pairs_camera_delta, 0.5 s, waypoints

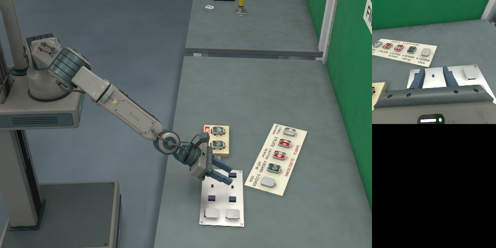R 130 158 1523, 84 47 27, -7 60 -80, 45. Camera 1101, 0 -80 -60

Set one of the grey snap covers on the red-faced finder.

position x=+6 y=+70 z=-77 rotation rx=+0.0 ry=+0.2 rz=+0.4
